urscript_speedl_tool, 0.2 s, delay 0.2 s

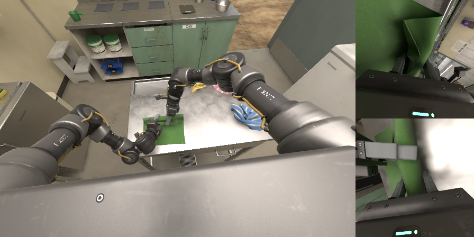R -63 666 365, -28 86 -42, -10 41 91, 41. L -115 656 368, 17 45 87, -5 -88 47, 43. Base. Head -7 60. Camera 1536, 0 87 50, 100 0 0

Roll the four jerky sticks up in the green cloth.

speedl(in_tool([0.000, 0.002, -0.002, -0.01, -0.01, 0.01]), a=5) # right
rq_move(172) # right
speedl(in_tool([0.000, 0.000, 0.000, 0.00, 0.00, 0.00]), a=5) # left
rq_move(161) # left
set_base([0.000, 0.000, 0.00])
set_head([0.00, 0.00])
